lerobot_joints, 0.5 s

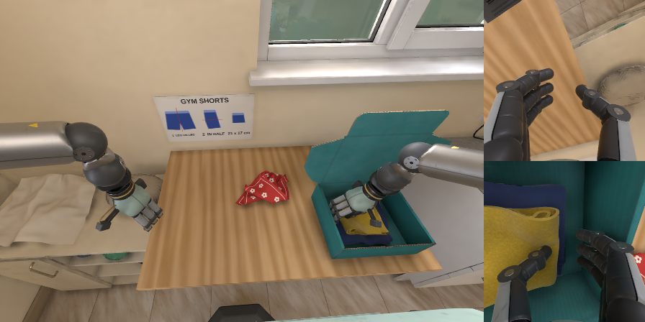R joints 94 72 -122 104 -54 6 30, 436 -380 60, 1 24 -97, 0 97 24, 37, tips 0 -28 145, 23 26 147, 0 27 147, -23 26 147. L joints 110 54 -126 123 -67 -1 36, 426 274 148, 0 0 -100, 49 87 0, 32, tips 0 26 145, 23 -24 147, 0 -24 147, -23 -24 147. Torso joints 833. Base. Camera 133 -6 717, 66 -4 -75, -6 -100 0
{"right_j1.pos": 93.7, "right_j2.pos": 71.9, "right_j3.pos": -122.1, "right_j4.pos": 104.2, "right_j5.pos": -54.4, "right_j6.pos": 5.9, "right_j7.pos": 30.4, "right_grip.pos": 29, "right_thumb_x.pos": 0.0, "right_thumb_y.pos": -28.1, "right_thumb_z.pos": 145.2, "right_index_x.pos": 23.0, "right_index_y.pos": 26.2, "right_index_z.pos": 147.0, "right_middle_x.pos": 0.0, "right_middle_y.pos": 26.6, "right_middle_z.pos": 146.7, "right_ring_x.pos": -23.0, "right_ring_y.pos": 26.0, "right_ring_z.pos": 146.8, "left_j1.pos": 109.9, "left_j2.pos": 53.6, "left_j3.pos": -125.5, "left_j4.pos": 123.4, "left_j5.pos": -67.4, "left_j6.pos": -0.7, "left_j7.pos": 36.4, "left_grip.pos": 25, "left_thumb_x.pos": 0.0, "left_thumb_y.pos": 25.9, "left_thumb_z.pos": 144.7, "left_index_x.pos": 23.0, "left_index_y.pos": -23.9, "left_index_z.pos": 146.6, "left_middle_x.pos": 0.0, "left_middle_y.pos": -23.8, "left_middle_z.pos": 146.5, "left_ring_x.pos": -23.0, "left_ring_y.pos": -23.9, "left_ring_z.pos": 146.6, "t1.pos": 832.6, "forward.pos": 0.0, "left.pos": 0.0, "turn_left.pos": 0.0}

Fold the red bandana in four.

{"right_j1.pos": 94.8, "right_j2.pos": 72.7, "right_j3.pos": -121.4, "right_j4.pos": 105.0, "right_j5.pos": -56.1, "right_j6.pos": 6.2, "right_j7.pos": 30.5, "right_grip.pos": 29, "right_thumb_x.pos": 0.0, "right_thumb_y.pos": -26.9, "right_thumb_z.pos": 145.1, "right_index_x.pos": 23.0, "right_index_y.pos": 26.3, "right_index_z.pos": 147.0, "right_middle_x.pos": 0.0, "right_middle_y.pos": 26.3, "right_middle_z.pos": 146.6, "right_ring_x.pos": -23.0, "right_ring_y.pos": 26.1, "right_ring_z.pos": 146.8, "left_j1.pos": 109.9, "left_j2.pos": 53.6, "left_j3.pos": -125.5, "left_j4.pos": 123.4, "left_j5.pos": -67.4, "left_j6.pos": -0.7, "left_j7.pos": 36.4, "left_grip.pos": 25, "left_thumb_x.pos": 0.0, "left_thumb_y.pos": 25.5, "left_thumb_z.pos": 145.0, "left_index_x.pos": 23.0, "left_index_y.pos": -23.7, "left_index_z.pos": 146.5, "left_middle_x.pos": 0.0, "left_middle_y.pos": -23.9, "left_middle_z.pos": 146.5, "left_ring_x.pos": -23.0, "left_ring_y.pos": -23.7, "left_ring_z.pos": 146.6, "t1.pos": 832.5, "forward.pos": -0.1, "left.pos": -0.1, "turn_left.pos": 0.0}
